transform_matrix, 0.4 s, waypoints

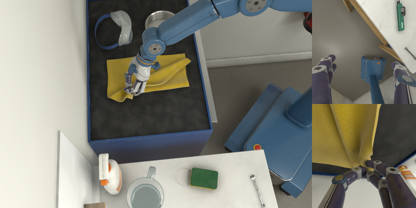R 661 -654 121, 47 -11 -87, 34 94 6, 0, tips 0 -3 145, 12 10 145, -12 -6 142. L 661 225 209, 0 0 -100, 0 -100 0, 126, tips 0 75 145, 12 -74 147, -12 -74 147. Camera 988 -267 1125, -31 -25 -92, -63 78 0
right matrix: -0.813 0.341 0.471 0.661 0.328 0.938 -0.114 -0.654 -0.480 0.062 -0.875 0.121; gripper: 0.000; thumb: 0.000 -0.003 0.145; index: 0.012 0.010 0.145; middle: -0.012 -0.006 0.142
left matrix: 1.000 0.001 0.002 0.661 0.001 -1.000 0.001 0.225 0.002 -0.001 -1.000 0.209; gripper: 0.126; thumb: 0.000 0.075 0.145; index: 0.012 -0.074 0.147; middle: -0.012 -0.074 0.147

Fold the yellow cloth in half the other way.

right matrix: -0.731 0.399 0.554 0.641 0.320 0.917 -0.238 -0.708 -0.603 0.004 -0.798 0.151; thumb: 0.000 0.023 0.127; index: 0.012 -0.010 0.136; middle: -0.012 -0.016 0.135
left matrix: 1.000 0.001 0.003 0.661 0.001 -1.000 0.000 0.225 0.003 0.000 -1.000 0.208
